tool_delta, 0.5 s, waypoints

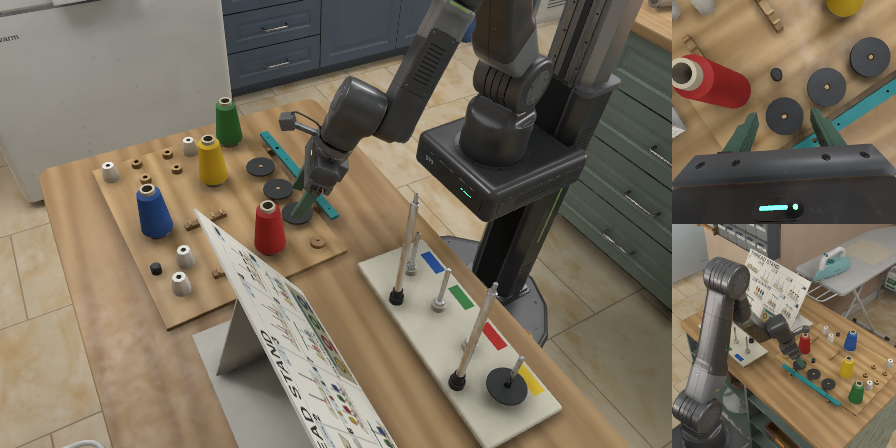R -40 705 752, -42 91 -1, -3 0 100, 68. Base. Camera 764, 3 72 70, 100 -4 0

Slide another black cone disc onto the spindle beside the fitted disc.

R485500529501500500500 B500500500
